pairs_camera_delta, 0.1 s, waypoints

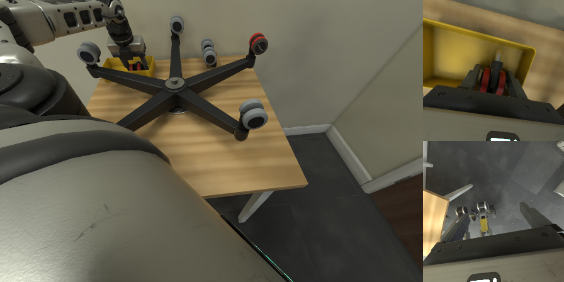R 432 105 97, 0 58 81, 73 56 -40, 110. L -294 -289 653, -2 40 92, 100 -8 6, 56. Base. Head 43 54. Camera 389, 0 -58 -81

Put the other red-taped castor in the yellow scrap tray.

R: position x=+0 y=+0 z=+0 | L: position x=+20 y=-26 z=-52 rotation rx=-0.1 ry=-0.1 rz=+0.0 | base forward=+1 left=+0 turn_left=+0.0 | head pan=-0.1 tilt=+0.0
